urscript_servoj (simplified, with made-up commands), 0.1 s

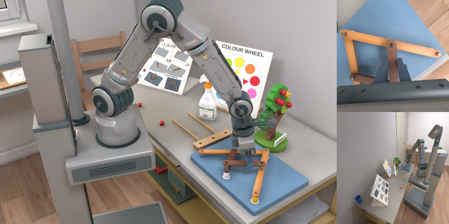R joints 51 30 21 120 -20 21 3, 464 -253 92, 20 -7 -98, -32 -95 0, 20. Torso joints 448. Camera 2 -1087 852, 19 83 -52, 97 -25 -4
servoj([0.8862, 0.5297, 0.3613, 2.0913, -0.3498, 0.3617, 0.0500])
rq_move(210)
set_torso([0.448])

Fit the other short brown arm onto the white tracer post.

servoj([0.8808, 0.5411, 0.3576, 2.0868, -0.3556, 0.3554, 0.0475])
rq_move(255)
